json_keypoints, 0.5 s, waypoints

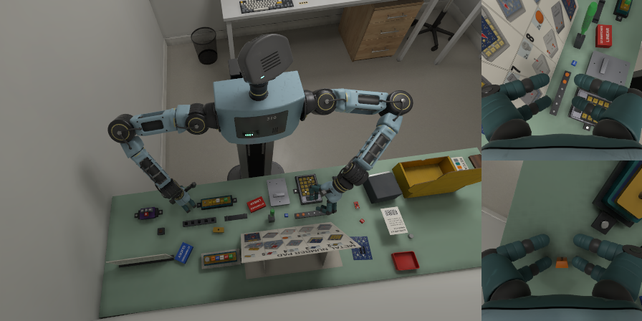R 231 -384 818, -6 10 -99, 86 50 0, 28, tips 19 -22 109, 19 22 109, -19 22 109, -19 -22 109. L 382 184 988, 20 -58 -79, -94 -33 0, 29, tips 19 22 109, 19 -23 109, -19 -22 109, -19 23 109. Base. Camera 677 -94 2055, -46 0 -89, 12 99 -6
{"right": {"points": [238.3, -395.7, 936.8, 210.6, -396.3, 817.6, 252.0, -372.2, 817.5], "thumb": [18.6, -22.2, 109.4], "index": [18.6, 21.9, 109.2], "middle": [-18.6, 22.2, 109.4], "ring": [-18.6, -22.2, 108.9]}, "left": {"points": [357.8, 253.2, 1082.5, 359.2, 175.5, 987.8, 405.4, 191.9, 987.7], "thumb": [18.6, 22.5, 108.9], "index": [18.6, -22.7, 109.1], "middle": [-18.6, -22.4, 109.0], "ring": [-18.6, 22.5, 109.1]}, "base": [0.0, 0.0, 0.000]}

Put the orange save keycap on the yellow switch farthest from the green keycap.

{"right": {"points": [236.4, -393.4, 936.3, 213.5, -395.1, 816.7, 249.2, -374.4, 816.7], "thumb": [18.6, -17.2, 109.4], "index": [18.6, 16.9, 109.2], "middle": [-18.6, 17.1, 109.4], "ring": [-18.6, -17.2, 108.9]}, "left": {"points": [358.2, 253.1, 1083.1, 359.9, 176.0, 988.0, 405.5, 192.1, 988.1], "thumb": [18.6, 22.2, 109.0], "index": [18.6, -22.0, 109.1], "middle": [-18.6, -22.1, 109.1], "ring": [-18.6, 22.4, 109.3]}, "base": [0.4, 0.3, -0.001]}
